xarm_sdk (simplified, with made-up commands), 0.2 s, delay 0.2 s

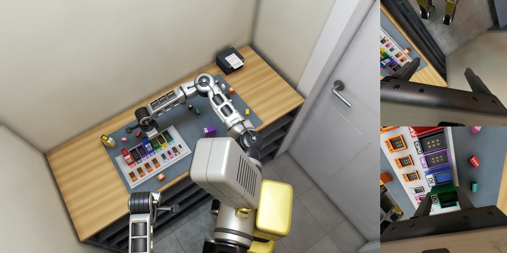R 492 -262 99, 0 0 -100, 72 -69 0, 55. L 318 126 328, 0 0 -100, 0 100 0, 110. Base. Camera 97 259 1301, 17 -45 -88, -97 -24 -6
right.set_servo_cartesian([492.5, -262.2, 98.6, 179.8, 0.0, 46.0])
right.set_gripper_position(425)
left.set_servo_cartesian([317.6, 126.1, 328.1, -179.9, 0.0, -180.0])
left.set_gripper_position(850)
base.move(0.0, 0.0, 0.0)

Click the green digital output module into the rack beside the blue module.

right.set_servo_cartesian([492.4, -262.1, 75.0, 179.8, -0.1, 46.0])
right.set_gripper_position(355)
base.move(-0.2, 0.0, 0.0)
